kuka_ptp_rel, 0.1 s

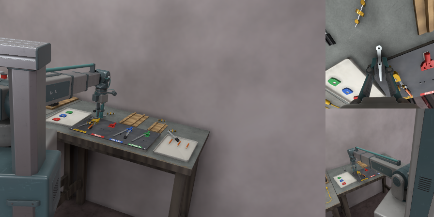R joints 19 85 129 129 0 -85 29, 727 -234 29, 0 0 -100, -74 -67 0, 10. Torso joints 606. Base. Camera -797 -334 607, 94 -16 -31, -12 -98 13

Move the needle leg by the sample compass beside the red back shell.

PTP_REL {A1 0.05, A2 0.39, A3 -0.9, A4 -0.9, A5 0.00, A6 -0.39, A7 -0.05}
GRIP(7.7)
